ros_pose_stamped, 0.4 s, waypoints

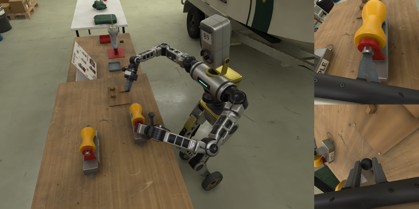R 471 -355 103, 51 42 -75, -61 -44 -66, 25. L 553 27 116, 9 -84 -54, -83 23 -50, 0. Base. Camera 845 754 961, -36 -66 -65, -88 48 1
right_pose: {position: {x: 0.4712, y: -0.3554, z: 0.1027}, orientation: {x: -0.837, y: 0.421, z: -0.142, w: 0.320}}
right_gripper: {position: 0.0249}
left_pose: {position: {x: 0.5533, y: 0.0275, z: 0.1162}, orientation: {x: 0.437, y: -0.760, z: 0.441, w: 0.194}}
left_gripper: {position: 0.0000}
base: {forward: 0.0000, left: 0.0000, turn_left: 0.000}

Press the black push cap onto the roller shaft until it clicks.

right_pose: {position: {x: 0.4791, y: -0.2579, z: 0.1227}, orientation: {x: -0.730, y: 0.455, z: -0.079, w: 0.504}}
right_gripper: {position: 0.0004}
left_gripper: {position: 0.0005}
